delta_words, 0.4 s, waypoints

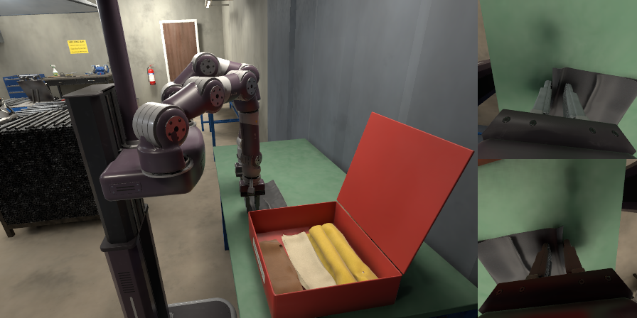R 28 617 915, -1 100 0, -99 -1 -12, 26. L 9 617 1084, -1 100 0, 99 1 12, 26. Base. Camera 631, -2 40 92, 100 4 0

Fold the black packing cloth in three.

R down 3 tipleft 1 close 4 L left 1 down 2 tipaway 0 close 4
